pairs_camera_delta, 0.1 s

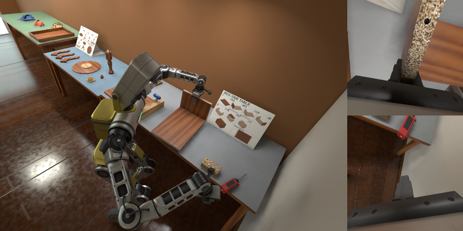R 180 397 851, 35 64 68, 91 -7 -40, 0. L 179 -105 1449, -13 73 68, -58 50 -64, 18. Base. Camera 1780, 9 -74 -66

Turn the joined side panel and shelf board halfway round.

R: position x=-1 y=+1 z=-1 rotation rx=+0.0 ry=+0.1 rz=+0.0 | L: position x=-13 y=-15 z=+4 rotation rx=-3.4 ry=-9.1 rz=-3.9 grip=-18 | base forward=+0 left=+0 turn_left=+0.0
